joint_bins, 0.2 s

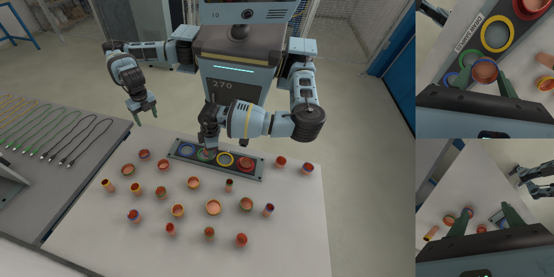R joints 108 75 -80 130 93 -95 -6, 366 -333 148, -1 0 -100, -87 50 1, 72. L joints 110 10 -96 102 87 -84 31, 406 -26 80, 1 -1 -100, 87 49 0, 57. Torso joints 446. Base. Camera 876 118 727, -63 -20 -75, -30 95 0

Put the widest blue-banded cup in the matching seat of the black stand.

127 128 128 128 128 128 128 167 125 99 128 104 128 127 134 109 129 128 128 128
